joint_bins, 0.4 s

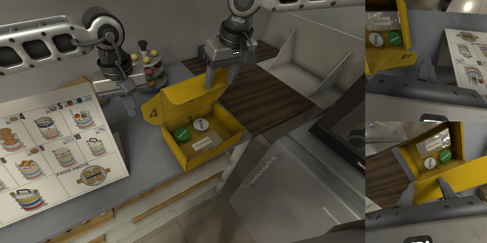R joints 116 41 -117 100 104 -71 42, 478 -183 231, 12 5 -99, -20 98 2, 60. L joints 89 25 -89 93 -89 90 -105, 448 69 187, -3 -1 -100, -12 99 -1, 0. Torso joints 467. Base. Head -10 50. Camera 115 -13 515, 63 -11 -77, -17 -98 0

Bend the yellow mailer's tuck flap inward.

126 139 126 143 122 128 122 125 128 128 128 128 128 128 128 0 128 128 128 128 128 128
